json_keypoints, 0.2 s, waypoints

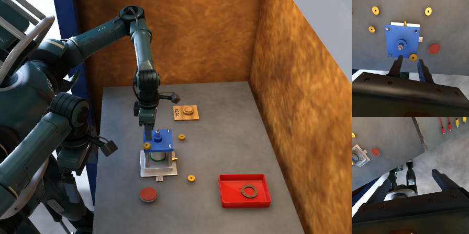R 299 -187 366, 0 0 -100, 0 -100 0, 110. L 368 180 187, 0 0 -100, 11 -99 0, 39. Base. Camera 610 -768 1105, -12 74 -66, 98 17 2
{"right": {"points": [298.8, -186.9, 485.5, 298.9, -121.8, 365.6, 298.8, -251.8, 365.4]}, "left": {"points": [368.8, 179.8, 307.0, 371.6, 150.5, 186.9, 365.2, 209.5, 187.0]}, "base": [0.0, 0.0, 0.000]}

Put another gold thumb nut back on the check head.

{"right": {"points": [299.0, -186.4, 485.6, 299.0, -121.3, 365.6, 299.0, -251.3, 365.6]}, "left": {"points": [387.4, 219.0, 321.6, 400.9, 192.7, 201.6, 373.2, 245.2, 201.7]}, "base": [-0.2, 0.0, 0.000]}
